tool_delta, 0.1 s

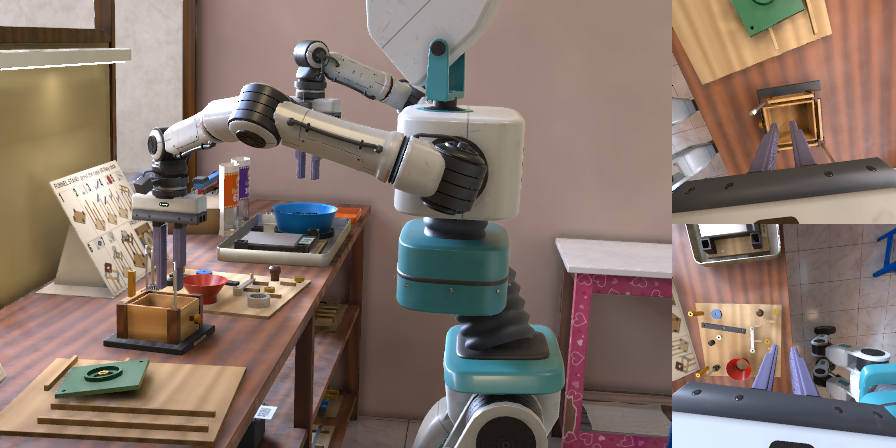R -53 299 2116, 0 100 0, 93 0 -37, 22. L -295 458 1743, 0 100 0, -97 0 25, 22. Base. Camera 573, 1 19 98, 100 -3 0

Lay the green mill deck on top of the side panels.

R499499500500500500500 L500501501500500500500 B543500500
